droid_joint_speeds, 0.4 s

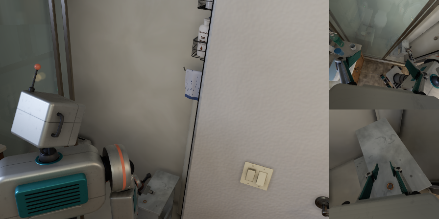R joints -8 2 22 108 0 -74 -115, 413 -588 583, 34 -58 -74, -86 -51 1, 42. L joints 143 52 -61 80 -112 141 -42, 433 310 1447, 44 -54 -72, -71 -70 10, 144. Torso joints 226. Camera -889 -26 1962, 80 -38 -46, -39 -92 8

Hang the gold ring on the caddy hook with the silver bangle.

[-0.17, -0.16, -0.07, 0.18, -0.13, 0.02, 0.05, 0.71, 0.00, 0.00, 0.00, 0.00, 0.00, 0.00, 0.00, 0.00, 0.000]
